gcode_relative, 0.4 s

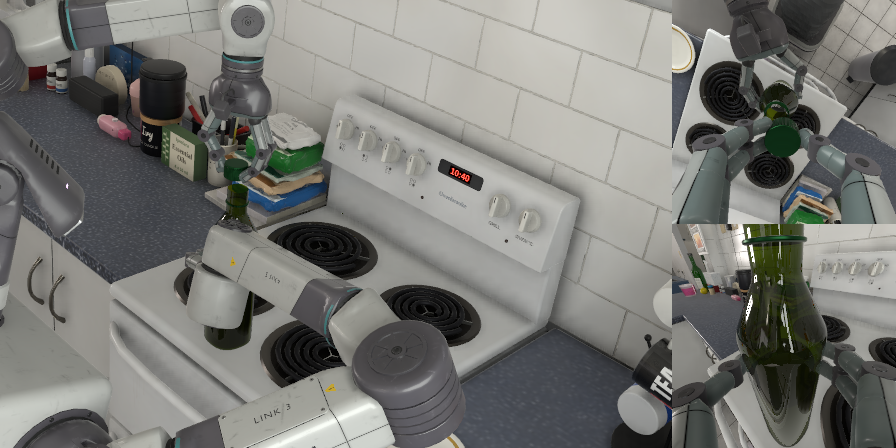R 561 87 180, 69 66 -30, 70 -72 0, 67, tips 0 -43 145, 12 41 146, -12 41 146. L 566 104 328, 0 0 -100, -43 90 0, 25, tips 0 22 144, 12 -20 146, -12 -21 146. Camera -317 -892 964, 66 58 -47, 70 -70 11

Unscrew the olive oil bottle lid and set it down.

T1 G91 G1 X0.0 Y0.2 Z0.0 A0.0 B0.0 C0.0 S51.8
T2 G91 G1 X10.4 Y78.9 Z-28.5 A0.0 B0.0 C0.0 S10.5
